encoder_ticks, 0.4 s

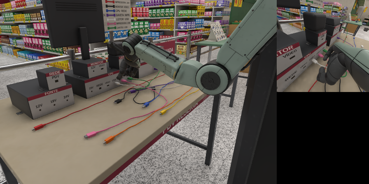R joints 88 23 87 -30 -75 82, 18 -686 80, 14 -45 -88, -95 -31 1, 16, tips 22 32 129, 23 81 130, 8 52 89, -14 49 79. Torso joints 653. Base. Camera 661 -23 365, -70 -61 -37, -64 76 -3
3050,2311,3041,1709,1195,2980,16,22,32,129,23,81,130,8,52,89,-14,49,79,653,0,0,2048

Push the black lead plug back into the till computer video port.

3090,2253,3138,1864,1240,2760,16,22,31,129,23,82,130,8,53,89,-14,49,79,653,0,0,2048
